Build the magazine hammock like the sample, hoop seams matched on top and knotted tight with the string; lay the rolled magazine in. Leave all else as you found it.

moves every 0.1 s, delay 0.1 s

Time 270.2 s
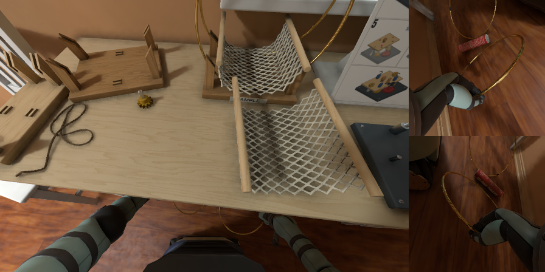C561 R582728243535591476439541568000t512540603i519543605m504540605e583615202 L450719292455589505414458472000t511460603i518457605m503456605e436611244 E500532

Lt503496499
Li499505499m501503499
hold
Lt502496498i499505498
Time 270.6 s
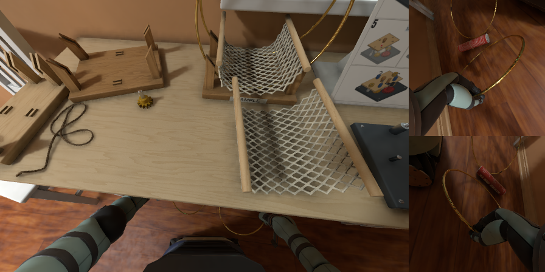C561 R583729243536590475440543568000t512540603i518543605m504540605e582616204 L450719292455589505414458472000t511459603i518456605m503456605e436611244 E500532

Lt502494498i499506497
Li499507497m500504498
L500496499t503493498
hold
Lt503493497i499507497
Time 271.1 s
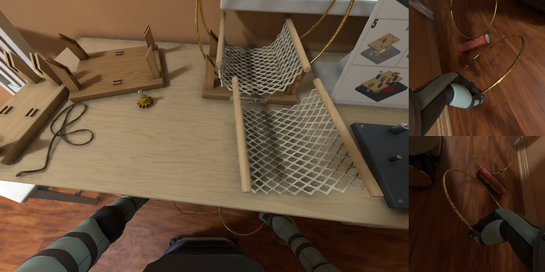C561 R583729243536590475440543568000t512540603i518543605m504540605e582616204 L450718292455589505414458472000t511459603i518457605m503456605e435611244 E500532

Lt503492497i499508497m500505498
hold
Rt503517491i498485493m500493496
R498498502499499501500t503520489i498483491m500492495 Lt503491496i498508496
R496498504499498501500t504520489 Li498509496
R496498504 Lt503490496
